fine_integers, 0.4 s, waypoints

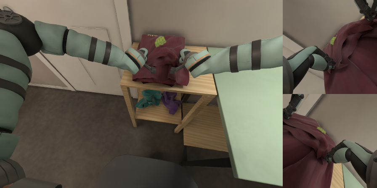R 632 -98 78, 35 3 -94, 93 10 35, 0, tips 11 42 103, 18 40 105, 3 38 105. L 629 78 71, 35 -2 -94, -94 7 -35, 0, tips 11 -35 105, 18 -41 105, 3 -40 107. Base. Camera 182 12 477, 52 11 -85, 15 -99 -3
63185,-9777,7824,19226,21359,3773,0,1137,4189,10322,1792,3987,10459,303,3778,10451,62865,7765,7063,-19552,21065,-3721,0,1084,-3451,10475,1842,-4107,10519,342,-4032,10664,0,0,0

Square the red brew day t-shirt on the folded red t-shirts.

62949,-9795,8539,19168,21289,3901,0,1693,6925,8701,1530,2104,9360,491,2807,9830,62716,7840,7779,-19488,20994,-3859,0,1760,-6785,8659,1467,-2005,9321,491,-2768,9908,-5,2,0
